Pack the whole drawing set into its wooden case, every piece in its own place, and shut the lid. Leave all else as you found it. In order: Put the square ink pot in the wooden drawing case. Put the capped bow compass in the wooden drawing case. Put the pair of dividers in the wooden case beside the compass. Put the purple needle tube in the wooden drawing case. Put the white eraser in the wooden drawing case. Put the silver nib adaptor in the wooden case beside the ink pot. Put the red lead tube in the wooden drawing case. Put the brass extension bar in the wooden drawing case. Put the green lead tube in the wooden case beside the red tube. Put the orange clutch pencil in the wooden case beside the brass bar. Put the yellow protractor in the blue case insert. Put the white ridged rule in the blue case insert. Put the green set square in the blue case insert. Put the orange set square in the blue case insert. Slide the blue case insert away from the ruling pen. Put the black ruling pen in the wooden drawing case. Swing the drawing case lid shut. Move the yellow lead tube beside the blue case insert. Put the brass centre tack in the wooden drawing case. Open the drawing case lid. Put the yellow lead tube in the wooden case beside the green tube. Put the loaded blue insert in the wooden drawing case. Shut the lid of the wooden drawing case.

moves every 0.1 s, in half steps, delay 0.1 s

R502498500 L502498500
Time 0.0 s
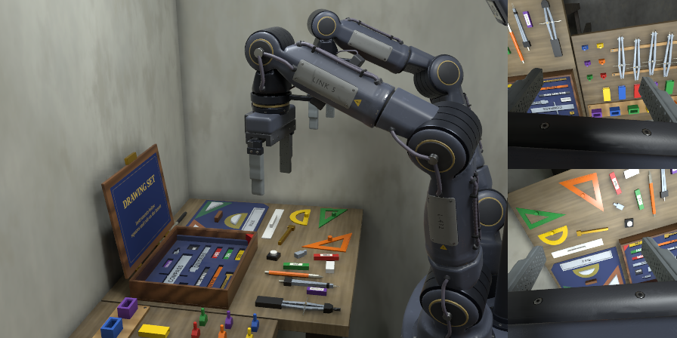C519 R541589595500600500457500410110e612563600 L507588492500600500457500410110e572561462

B502499505
B508495518
R502500500 B515490535
B522485550
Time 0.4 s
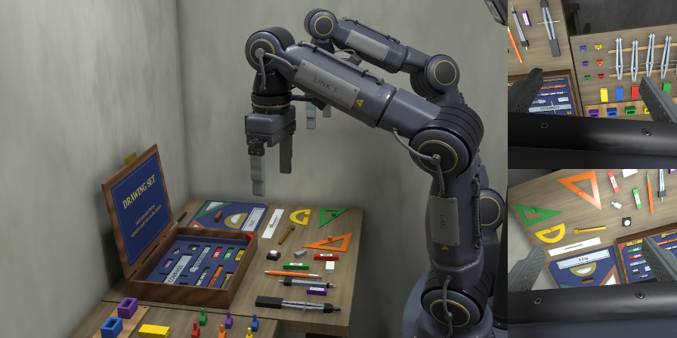C519 R537588594500600500460500409110e609563601 L507588490500600500460500409110e572561462

B528482562
B531480570
B531481570
B530482567
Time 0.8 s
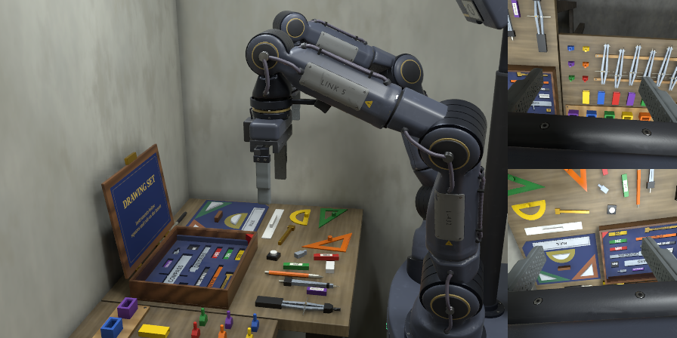C519 R519589588500600500476500403110e590563607 L507588481500600500477500403110e576561465

B525485556
B518488542
B511492527
hold
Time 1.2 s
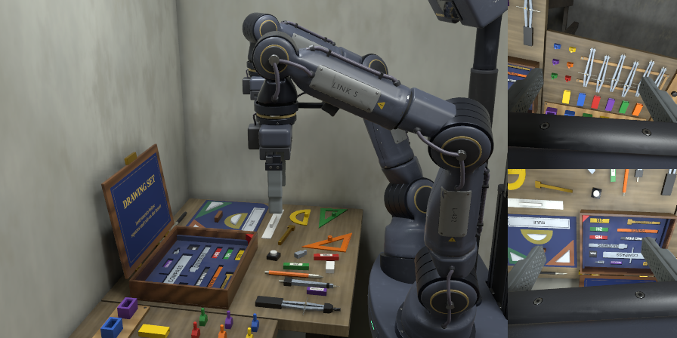C519 R503589581500600500492500400110e568563611 L509588472500600500492500400110e581561468

hold
hold
hold
hold
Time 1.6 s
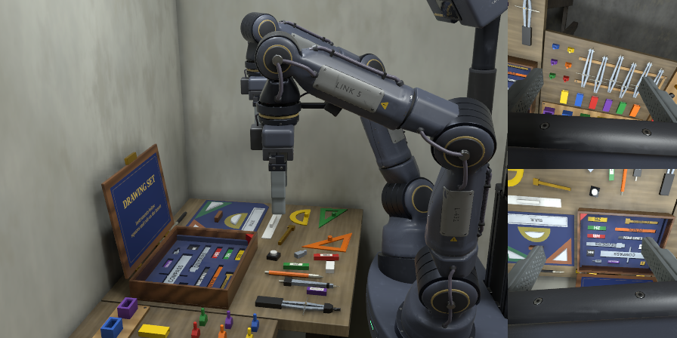C519 R503589580500600500492500400110e567563611 L509588472500600500492500400110e581561468

R504510501500504500460
R506524499500512500460
R506546499500524500460
R506566499500538500500
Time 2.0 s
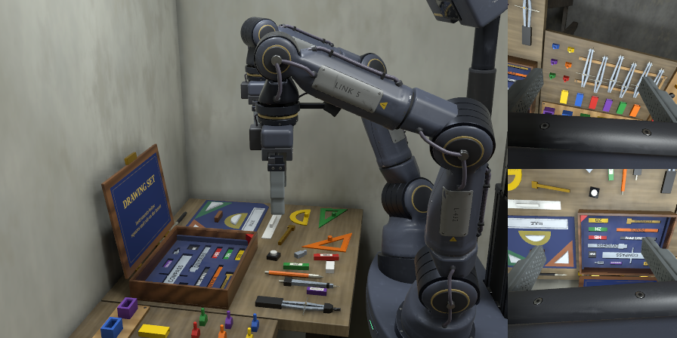C519 R504594580500600500484500401102e570563612 L509588472500600500492500400110e580561468

R509582498500554500460
R509588498500566502460
R509588498500572502469
R509584498500574500500
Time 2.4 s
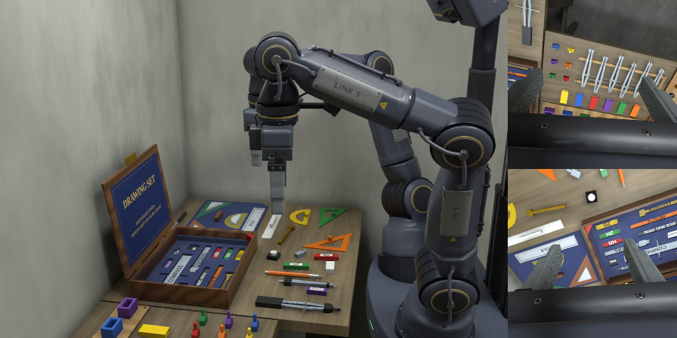C519 R505612580500600500443500418059e575562615 L509588472500600500492500400110e580561468

R509582496500576500500
R509582496500576500500
R509580498500576502500
R508582500500578502500
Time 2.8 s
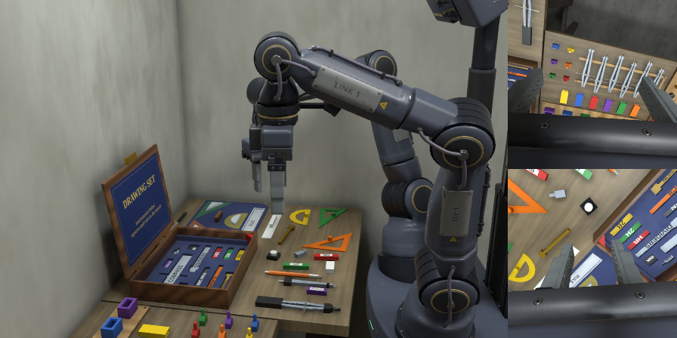C519 R506629579500600501409500459042e575561614 L509588472500600500492500400110e580561468

R509584498500578500500
R509588496500576500500
R507586495500570500500
R507580497500560502500
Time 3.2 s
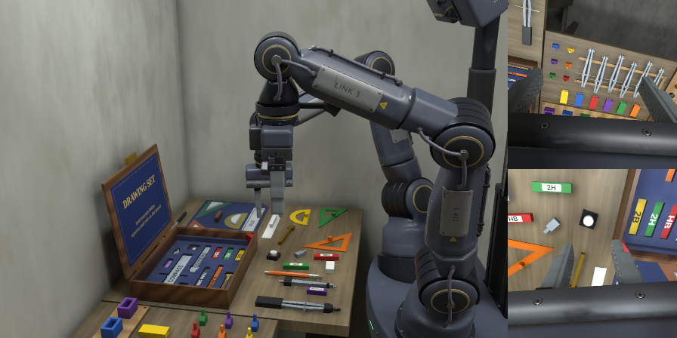C519 R508647578501600501401500511042e573561612 L509588472500600500492500400110e580561468

R506572499500548502500
R506558499500534502500
R506542499500520500500
R504526499498510500500
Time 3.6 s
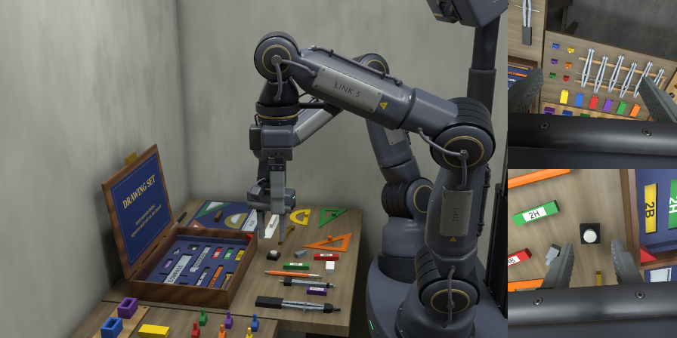C519 R509659578500600501407500536042e570562609 L509588472500600500492500400110e580561468

R502514500
R502504502500502500500
hold
hold
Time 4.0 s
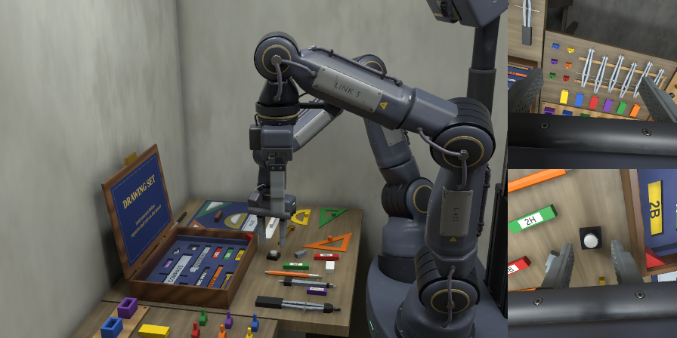C519 R509662578500600500408500539042e568563609 L509588472500600500492500400110e580561468

hold
hold
hold
R502496500
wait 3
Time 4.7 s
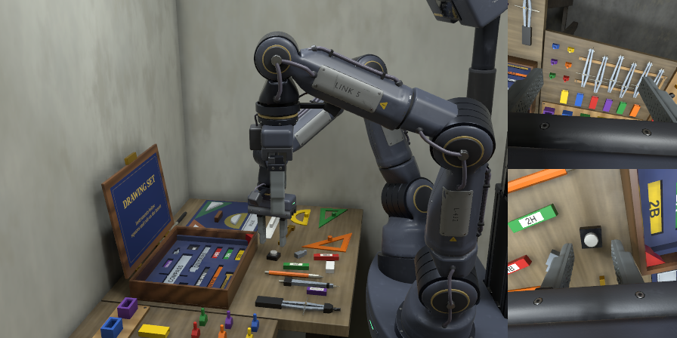C519 R509662578500600500408500539042e568563609 L509588472500600500492500400110e580561468

R504514501
R506528501500500502500
R505536503
R505536503
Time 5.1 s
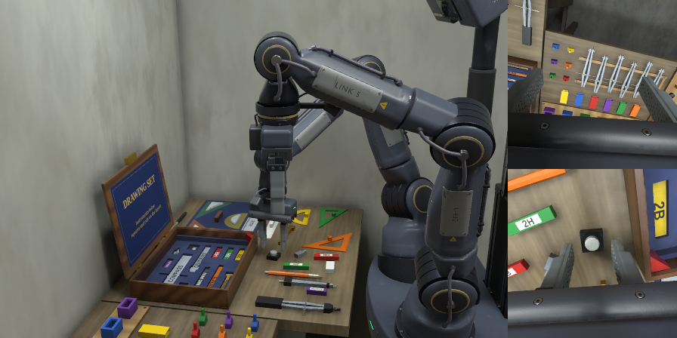C519 R509666578500600500408500539042e566563608 L509588472500600500492500400110e580561468

R504528501
R502516500
R500506500
hold
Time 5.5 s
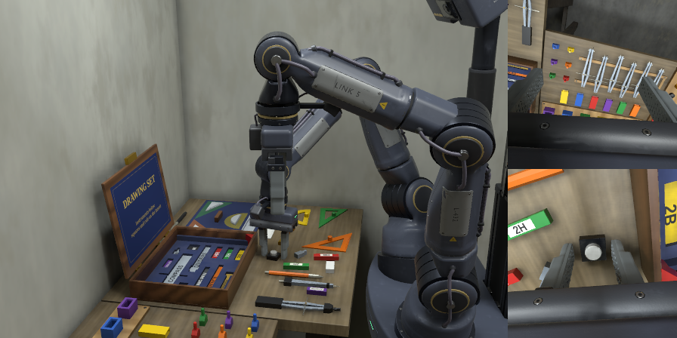C519 R510671578500600500408500539042e564564607 L509588472500600500492500400110e580561468

hold
R502498500500500500478
hold
hold
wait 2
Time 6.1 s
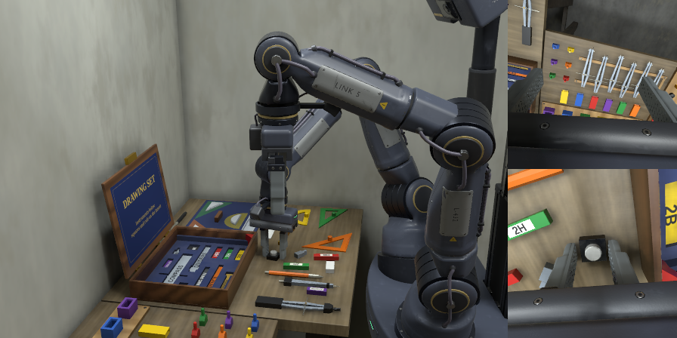C519 R510671578500600500408500539027e564564607 L509588472500600500492500400110e580561468

hold
hold
R502500502500500500492
hold
hold
R502500500
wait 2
R502486500
R502470500
R496446501
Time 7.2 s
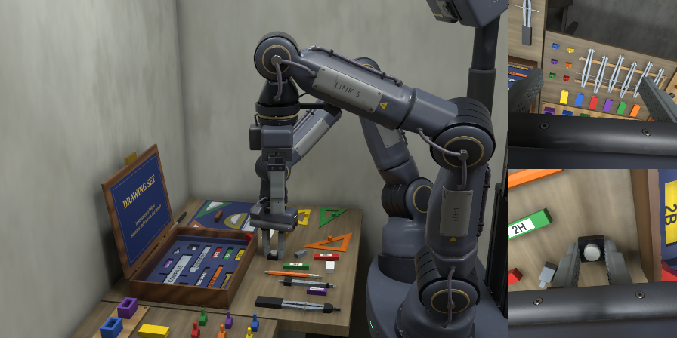C519 R510670578500600500408500539027e565564607 L509588472500600500492500400110e580561468

R487430503500498500500
R463436510500494500500
R435450514500492500500
R414474520500492500500
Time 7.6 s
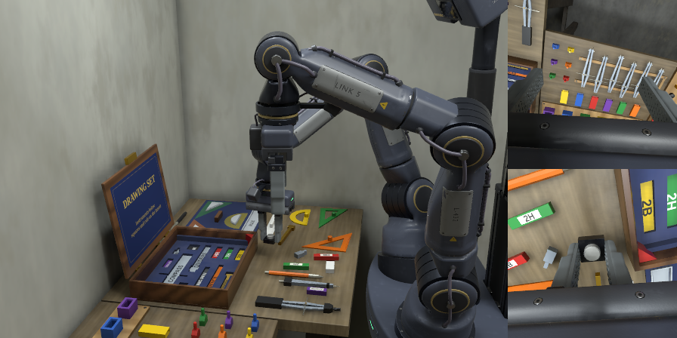C519 R506658579500600500407500537027e569562609 L509588472500600500492500400110e580561468

R403490521500492500500
R405498524500490500500e430536493
R405498522500490502500
R411500521500492502500
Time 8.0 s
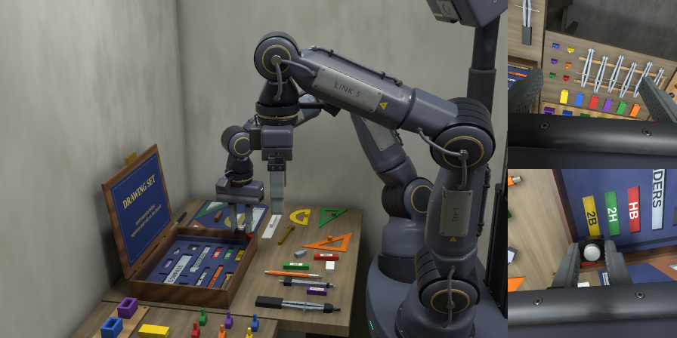C519 R485655584501600500405501530027e553570607 L509588472500600500492500400110e580561468

R416500520500492502500
R422502519500492502500
R427504516500492502500
R433520516
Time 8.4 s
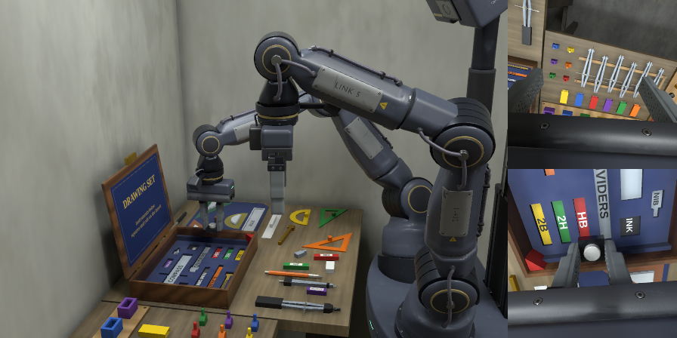C519 R467655588500600500403500525027e540579604 L509588472500600500492500400110e581561468

R446532515502496500500
R467542509
R485544505
R498536502500500502500 L504498501
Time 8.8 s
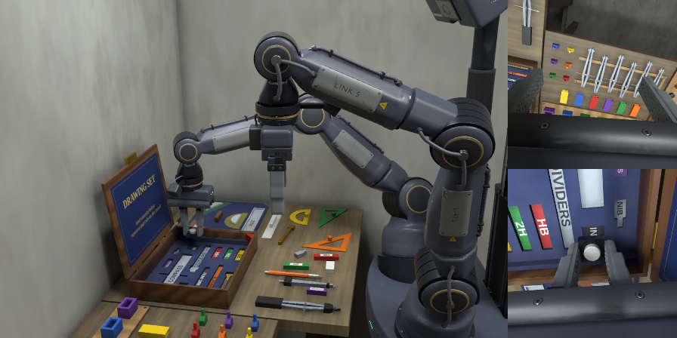C519 R457662590500600500403500522027e532587603 L509588472500600500492500400110e581561468

R502522500
R502510500
hold
hold
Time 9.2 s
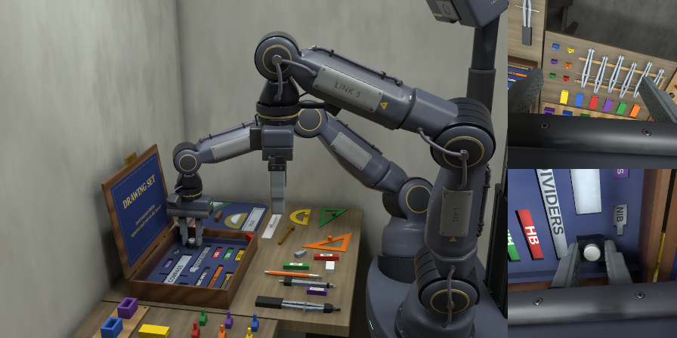C519 R457667590500600500402500522027e532588603 L509588472500600500492500400110e581561468

hold
R504498501
R508498502
R508500502
R506502501
